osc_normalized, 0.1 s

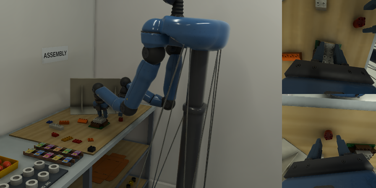R 409 -190 67, 9 2 -100, -23 97 0, 45. L 501 -95 57, -1 -34 -94, -100 2 0, 30. Base. Camera -324 1533 690, 32 -92 -25, -94 -34 6

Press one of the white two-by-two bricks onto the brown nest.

[-0.001, -0.002, -0.049, 0.000, 0.000, 0.000, 0.03, 0.003, -0.001, 0.012, -0.007, -0.003, 0.000, 0.03, 0.000, 0.000, 0.000]
